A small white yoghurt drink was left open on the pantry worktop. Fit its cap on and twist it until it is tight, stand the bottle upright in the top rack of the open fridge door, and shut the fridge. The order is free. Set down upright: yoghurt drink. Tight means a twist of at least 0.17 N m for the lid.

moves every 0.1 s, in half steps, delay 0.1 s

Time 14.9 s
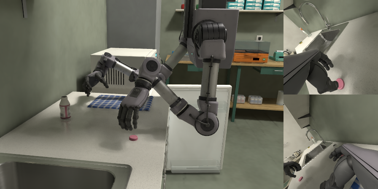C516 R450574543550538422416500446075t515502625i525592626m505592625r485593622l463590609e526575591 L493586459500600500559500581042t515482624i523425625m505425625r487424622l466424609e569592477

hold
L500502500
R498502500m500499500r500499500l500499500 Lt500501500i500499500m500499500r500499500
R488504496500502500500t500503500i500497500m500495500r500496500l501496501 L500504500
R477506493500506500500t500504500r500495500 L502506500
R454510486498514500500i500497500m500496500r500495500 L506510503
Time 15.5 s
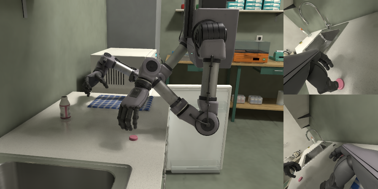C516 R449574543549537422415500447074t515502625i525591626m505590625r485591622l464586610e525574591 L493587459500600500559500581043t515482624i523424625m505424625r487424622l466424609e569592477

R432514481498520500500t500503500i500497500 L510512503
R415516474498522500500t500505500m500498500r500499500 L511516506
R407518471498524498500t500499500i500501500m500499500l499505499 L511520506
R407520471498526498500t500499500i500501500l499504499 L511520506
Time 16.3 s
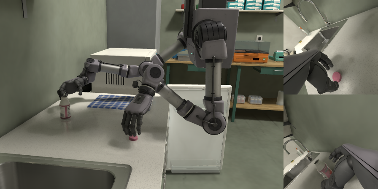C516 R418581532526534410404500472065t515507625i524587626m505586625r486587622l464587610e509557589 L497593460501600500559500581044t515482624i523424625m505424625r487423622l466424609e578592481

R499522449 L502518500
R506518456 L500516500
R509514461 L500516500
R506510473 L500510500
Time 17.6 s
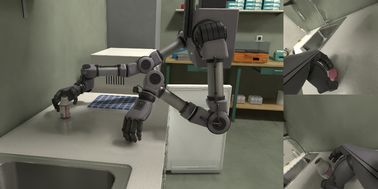C516 R417587517522534409403500476061t515508625i524585626m505584625r486584622l464585610e507551582 L497599461500600500559500581038t515479624i523426625m505427625r487426622l466426609e582592482

R502506484t500499500i500501500m500499500l501498499 Lt500489500i499511500m500510500r501510500l502510500
R502506482t500505500i500498500m500498500 Lt501500500i500504500m500501500r500505500l501504500
R502506482t500501500m500499500l500500499 Lt501493498i500501499m500500499
R502504488t500503500i500499500m500499500l500499500 Lt502485495i500503498m500502498
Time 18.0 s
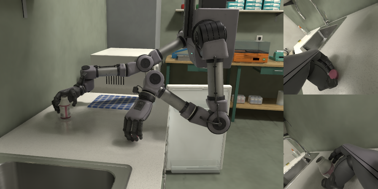C516 R417588514522534409403500476055t515512625i524583626m505581625r486582622l465582609e506549581 L497599460500600500559500581029t515476625i522432626m505433626r488436622l468436609e582592482

R503502492t500500499i500499500m500501500 Lt502480494i499507498m500504498
Lt501483495i499510498m500506498
Rt500499500 Li499512498m500508498r500501500l500501500
Rl500501500 Li499512497
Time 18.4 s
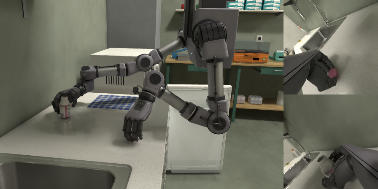C516 R417588513522534409403500476054t515513624i524581626m505581625r486582622l465581609e506548580 L497599460500600500559500581026t515472624i523430626m505431626r488436622l468435609e582592482

hold
Lt502482495i499512497m500508497
L498494500t504473490i499516495m500510496
Rt500501500i500499500m500499500r500499500l500498500 L498484500
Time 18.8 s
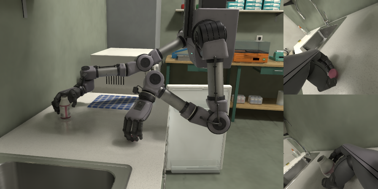C516 R417588513522534409403500476055t515512624i524581626m505581625r486582622l465582609e506548580 L497599460501600500559500581026t514472624i522431625m505432626r488437622l468436609e582592482

Rt500505500i500496500m500495500r500495500l501495500 L490470499500502502500t504476492i499515496m500509497
Rt500508500i499492500m500492500r501492500l502492500 L478456497500504502500t503477493i499514496
Rt500510500i499490500m500490500r501490500l502491500 L457448490500510500500t503479493i499513496m500508497
R498500500t500511500i499489500m500490500r501490500l502490500 L433448485500516498500t503481494i499511497
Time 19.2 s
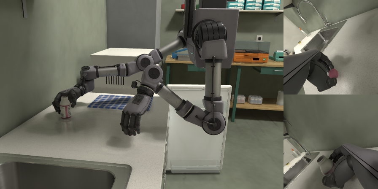C516 R418588513522534409403500476043t515517625i523575626m505575625r487575622l466575609e506548580 L494592460500600500561500579026t514472624i522431625m505432625r488437622l468436609e576592481

Rt500498500i500498500m500495500r500495500l501495500 L412452478500522500500t503483495m500507497
Rt501509498i500494498m500499499r500496500l501496500 L397456474500528500500t503484496m500507498
Rt502522495i499489497m500497498 L389458471500530500500
Rt503534490i499484496m500494498 L389462473500530500500t502483495
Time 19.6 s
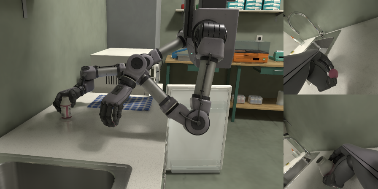C516 R417588513522534409403500476038t515518625i523572626m505571625r487568622l468568609e506548580 L475582455501600500574500568026t515473624i522431625m505432625r488437622l468436609e557588468

Ri499483495m500493497r500495498 L391464483500524502500i499510498m500506498
Rt503532490i498480495m500491497r500494498l500498500 L397466498500514502500
Rm500490497 L407472528502498502500
Rr500496499 L420478556500482502500
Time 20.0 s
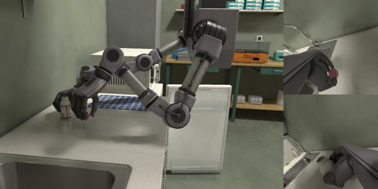C516 R417588512522534409403500476036t515521624i523572626m505571625r487568622l468566609e506548580 L453574452501600500582499557026t515473624i522431625m505432625r488437622l468436609e537580465

L434486586500466502500
L441488605498454500500
L446486614498448500500
L448486614498448500500
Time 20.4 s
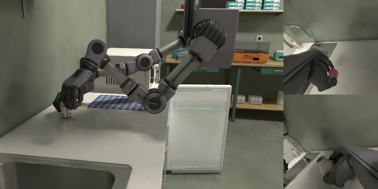C516 R417588513522534409403500476036t515521624i523572626m505571625r487568622l468565609e506548580 L439571470501600501564499577026t515473624i522431626m505432625r488437622l468436609e518575494

L448486614500448502500
L449488610500450502500
L447492604500452500500
L448496598500456500500
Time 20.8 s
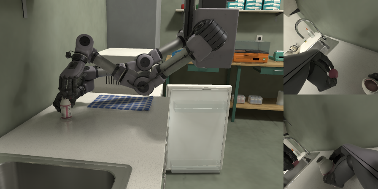C516 R417588513522534409403500476036t515521624i523572626m505571625r487568622l468565609e506548580 L428568494500600500531500595026t515473624i522431626m505432625r488437622l468436609e508562518

L455502581500464500500
L465508562500474500500
L474512541502482500500
L485512522
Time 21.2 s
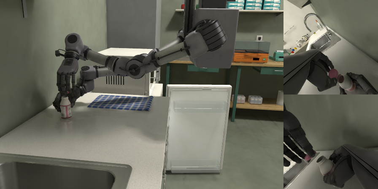C516 R417588513522534409403500476036t515521624i523572626m505571625r487568622l468565609e506548580 L419568510500600499508501600026t515473624i522431626m505432625r488437622l468436609e499544525

L493508509502498500500
hold
hold
hold
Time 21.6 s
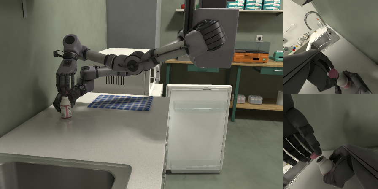C516 R417588513522534409403500476036t515521624i523572626m505571625r487568622l468565609e506548580 L418570512500600500505500600026t515473624i522431626m505432625r488437622l468436609e498540526

hold
hold
hold
L498500498i499511497m500507498
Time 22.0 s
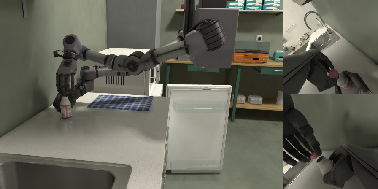C516 R417588513522534409403500476036t515521624i523572626m505571625r487568622l468565609e506548580 L418570512500600500506500600026t515473624i522431626m505432625r488437622l468436609e498540526

hold
hold
hold
L500502502
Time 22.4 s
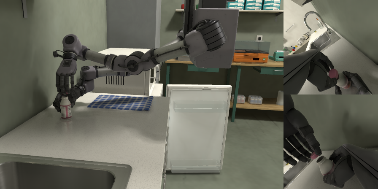C516 R417588513522534409403500476036t515521624i523572626m505571625r487568622l468565609e506548580 L418570511500600500506500600026t515473624i522431625m505432626r488437622l468436609e498540526

L502506502
L502508502
L502508502
L502510502
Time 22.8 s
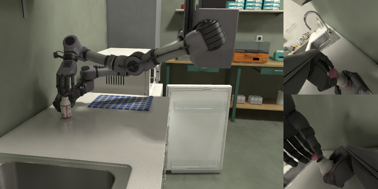C516 R417588513522534409403500476036t515521624i523572626m505571625r487568622l468565609e506548580 L418571512500600500506500600026t515473624i522431625m505432626r488437622l468436609e498541526

L500510500
L500510500
L500510500
L500512500
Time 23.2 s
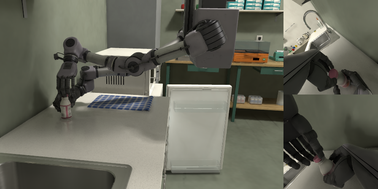C516 R417588513522534409403500476036t515521624i523572626m505571625r487568622l468565609e506548580 L418573512500600500506500600026t515473624i522431625m505432626r488437622l468436609e498541526

L500512500
L500508500
L500500500
hold
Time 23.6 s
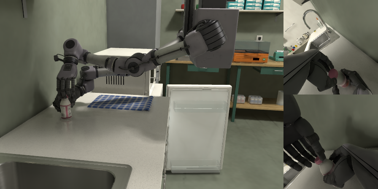C516 R417588513522534409403500476036t515521624i523572626m505571625r487568622l468565609e506548580 L418574512500600500506500600026t515473624i522431625m505432626r488437622l468436609e499542526

hold
hold
hold
hold
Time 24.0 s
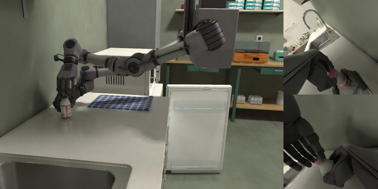C516 R417588513522534409403500476036t515521624i523572626m505571625r487568622l468565609e506548580 L418574512500600500506500600026t515473624i522431625m505432626r488437622l468436609e499542526

L500502500500544500500
L500502500500590500500t503475491i499516495m500510496
L504502501500608500500t503473490i499517495
L502502500500610502500t503472490
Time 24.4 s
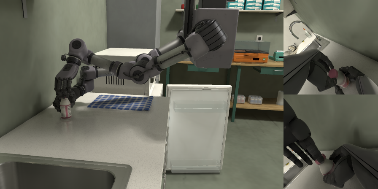C516 R417588513522534409403500476036t515521624i523572626m505571625r487568622l468565609e506548580 L418574512501600501545499589025t515472624i522431625m505432625r488437622l468436609e504551527

L498502500500610502500
L500502498500612502500
L500502498500610500500
L500502500500614500500t505472490
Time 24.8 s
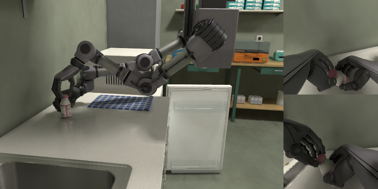C516 R417588513522534409403500476036t515521624i523572626m505571625r487568622l468565609e506548580 L418575512500600500596500530025t514472624i522431625m505432625r488437622l468436609e512563523

L500502500500610500500
L500502500502612500500
L500502500502610500500
L500502500502612500500
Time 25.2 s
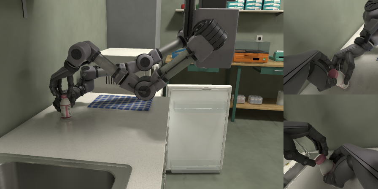C516 R417588513522534409403500477036t515521624i523572626m505571625r487568622l468565609e506548580 L418575512500600499588500452025t514472624i522431625m505432625r488437622l468436609e509565509

L500502500502612498500
L500502502502610498500
L502502502502598500500
L502502502502584500500
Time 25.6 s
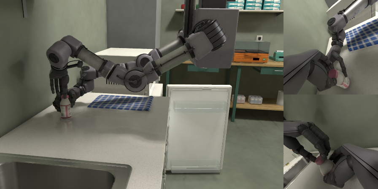C516 R417588513522534409403500477036t515520624i523572626m505571625r487568622l468565609e506548580 L418575511500600499526499404025t514472624i522432625m505432625r488437622l468436609e498553496

Rt505532490i499481495m500492498 L502502502502570500500
L502500502502542500500
hold
L502502502
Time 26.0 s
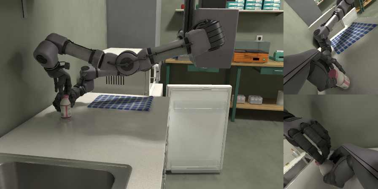C516 R417588513522534409403500476036t515520624i523572626m505571625r487568622l468565609e506548580 L418575511500600500486500401025t514472624i522432625m505432625r488437622l468436609e490536496

hold
hold
Lt503481495i499511497m500507498
Lt501496499i500503499m500502499
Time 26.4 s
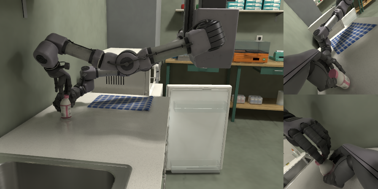C516 R417588513522534409403500476036t515520624i523572626m505571625r487568622l468565609e506548580 L418575511500600500486500401025t514473624i522432625m505433625r488437622l468436609e490535496

L500502502500498500500t500501500i500499500m500499500
L500502502500496500500r500499500l500499500
Lt500499500i500499500m500499500r500498500l500498500
L500502500498492500500t500499500i500498500m500498500r500498500
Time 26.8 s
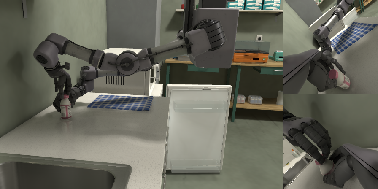C516 R417588513522534409403500476036t515520624i523572626m505571625r487567622l468565609e506548580 L418575512500600500487500401030t514476624i522431625m505431625r488437622l468436609e490535496

L500502500498464500500t500502499i500496500m500496500r500496500l499496500
L502502502500434500500t501502499i500497500m500497500
L504502501500416500500t501502499i500499500r500497500
L500500500500404500500t501501500i500501500
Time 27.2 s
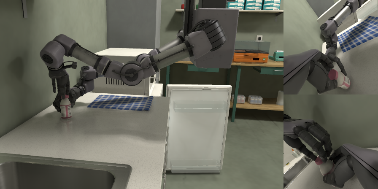C516 R417588513522534409403500476036t515520624i523572626m505571626r487567621l468565609e506548580 L418575512500600500520499402035t514478624i523427625m505428625r487433622l468432609e494546496

L498500500502398500500
L500500500502392500500t500501501r500498500l499497500
L502502500500390500500r500496500l499496500
L500500502498394500500
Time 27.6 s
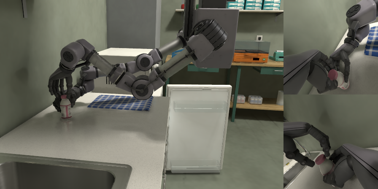C516 R417588513522534409403500476036t516520624i523572626m505571626r487567621l468565609e506548580 L418575512501600501582500443036t515479624i523428625m505428625r487431622l467430609e505562502

L498500502498394500500t500499500
L498500500498392500500
L500500500496394499500t501496500i500502500m500503500r500504500l501503500
L500500500496392499500t500493500i499506500m500507500r501508500l501506500
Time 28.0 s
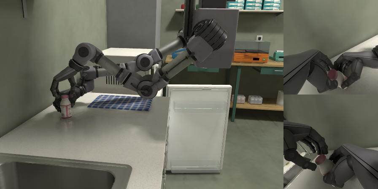C516 R417588513522534409403500476036t516520624i523572626m505571626r487567621l468565609e506548580 L418575512500600502599499517035t515479624i523428625m505428625r487428622l467428609e512566517

L498498502496412499500t500490500i499509500m500510500r501506500l502509500
L498498502498454500500t500495500i500499500m500500499r501506500l501505500
L500500500498488500500t502488497i500505499m500503498r500502500
Lt504474491i499512496m500507497
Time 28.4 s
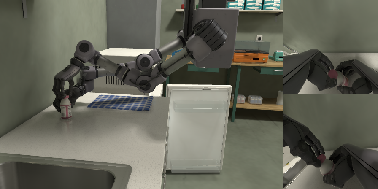C516 R417588513522534409403500476036t515520624i523572626m505571626r487567621l468565609e506548580 L418575512500600501578500562029t514474625i522431626m505431626r488436622l468436609e511561526

Lt505464484i498520493m500513495
hold
Lt504472489i498519494r500502500l500502500
Lt503477492i499516495m500513496
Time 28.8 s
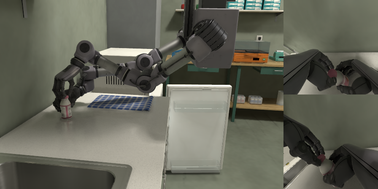C516 R417588513522534409403500476036t516520624i523572626m505571626r487567621l468565609e506548580 L418575512500600500579500561025t514471624i522431625m505430626r488436622l468436609e511561526

hold
L500500500500516500500
L500500500500548500500
Rt503532490m500491497 L500502498500572500500
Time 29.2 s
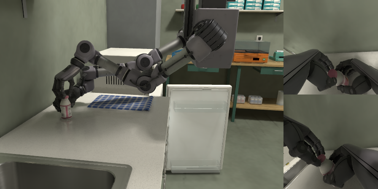C516 R417588513522534409403500476036t516520624i523572626m505571626r487567621l468565609e506548580 L418575512500600500584500554025t515472624i522432625m505431626r488438622l469438609e511561525

L500500498500580500500t503472489i499517495
L500500500500582500500t504468487i498519495m500513496
L498500500500584502500t504465484i498521493m500514495
L498500500502580502500t504465485
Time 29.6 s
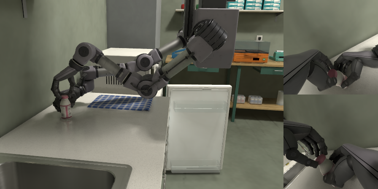C516 R417588513522534409403500477036t516520624i523572626m505571625r487567621l468565609e506548580 L418575512501600500600499500025t515472624i522432625m505431626r488438622l469438609e512565518

L500500500502568500500
L500500500502556500500
L498502500502550500500
L498500500500550500500
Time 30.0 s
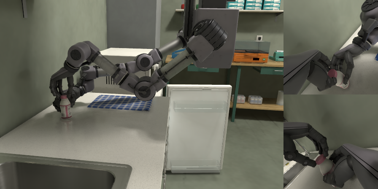C516 R417588513522534409403500477036t516521624i523572626m505571625r487567621l468565609e506548580 L418575512500600500589500454025t515471624i522432625m505431626r488438622l469438609e509565508

L498500500500552500500
L500502502502550500500
L500500502502550500500
L500500502502552500500
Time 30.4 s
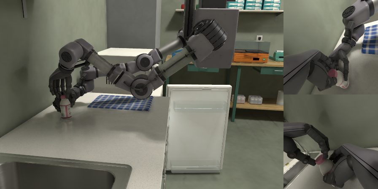C516 R417588513522534409403500477036t516521624i523572626m505571625r487567621l468565609e506548580 L418575512500600499567500426025t516472624i522432625m505431626r488438622l469438609e504562501

L500500500502552500500
L500500500502544500500
L500500502502532500500
L500500502500524500500
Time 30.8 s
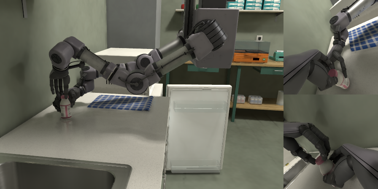C516 R417588513522534409403500477036t516520625i523572626m505570625r487567621l468565609e506548580 L418575511500600500539500408024t519472624i522432625m505432626r488438622l469438609e500555496

R500500500500500500500t502532490r500498500 L500500500500492500500t499465485
hold
hold
R502500500
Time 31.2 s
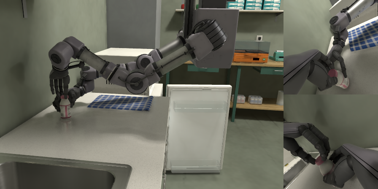C516 R417588513521534408403500478036t515520624i523572626m505570625r487567622l468565609e506549580 L418575511500600500541500409024t517472624i522432625m505432626r488438622l469438609e499555496

hold
Rt501518496i499489498m500495499r500498500 Lt499466485
Rt500502500i500499500m500499500r500499500
Rt500499500i500501500m500501500r500501500l500501500
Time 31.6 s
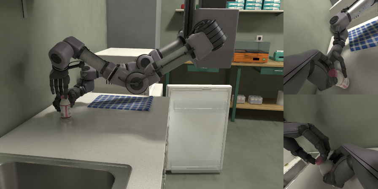C516 R417588513521534408403500478037t515520625i523572626m505571625r487567622l468565609e506549580 L418575511500600500541500409025t517472624i522432625m505432626r488438622l469438609e499555496

hold
Rt500500499i500500499m500501500r500502500l500502500
Ri500500499m500501500r500502500
Rt500496500i500503500m500504500r500505500l499505500 Lt506467486m500516494
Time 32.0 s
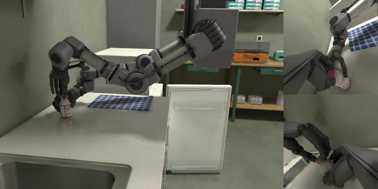C516 R417588513521534409403500477041t516518624i523575626m505573625r487568622l468567609e506549580 L418575511500600500541500409025t511471623i522432625m505430626r488438622l469438609e499555496

Rt500495500i501506500m500508500r499512500l498510500
Rt499497500m500508499r499509500l498511500
Ri500501500m500503500 Lt508467486m500517493
R499498504t500501500m500499500 L500500500
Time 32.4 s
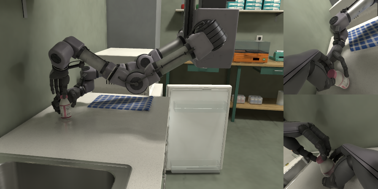C516 R417588513522534409403500477052t515514624i524580625m505581625r486579622l466577609e506548580 L418575511500600500541500409025t510471623i522432625m505430626r488438622l469438609e499555496

R498496512t500501500i500498500 L500494500
R497492524t500497500i500503500m500503500r500504500l499504500 L500486500
R493486537t500493500i501507500m500507500r499507500l499505500 L500476500
R491476547t500493500l499507500 L503470496500496500500t508466486
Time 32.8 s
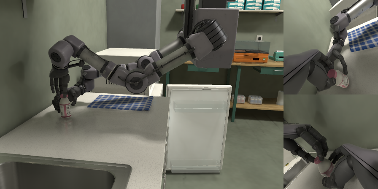C516 R417587516521534409403500477053t515513624i524581626m505581625r486581622l465581609e507551581 L418573511500600500541500409025t512471624i522432625m505430626r488438622l469438609e499554496

R493460553500502500500 L508468489500490500500
R494440556500504500500 L518470474500478500500
R497420548500504500500 L530480460500466500500
R498402544500506500500 L540488445500454500500
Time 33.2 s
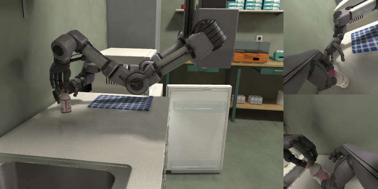C516 R415577527520535408402500479064t515507624i524586626m505586625r486586622l464587609e510557584 L420567508500600500551500414025t514471624i522432625m505431626r488438622l469438609e499555495

R501394538498508500500 L545496438500448500500
R501390535498508500500 L548498432500444498500
R502390533500508500500 L550498430500440498500
R500404528500506500500 L547498436500444500500
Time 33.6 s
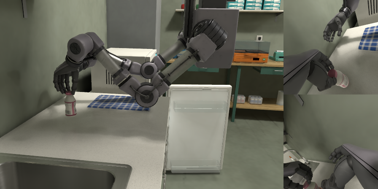C516 R415554536514534407401500485064t515507624i524586626m505586625r486586622l464587609e512559584 L430566494500600500580500440025t515471624i522432625m505431626r488438622l469438609e509566487

R501424522500504500500 L540498445500452500500
R500450514498504500500 L530498458500464498500
R499474508 L520498470498476498500
R500490502 L510500483498488500500
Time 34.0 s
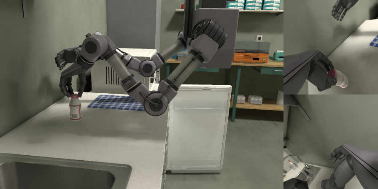C516 R415540540511534407401500489064t515507624i524586626m505586625r486586622l464587609e510557584 L438566484500600501595500468025t515471624i522432625m505431626r488438622l469438609e517573480

L505500495500494500500
hold
hold
hold
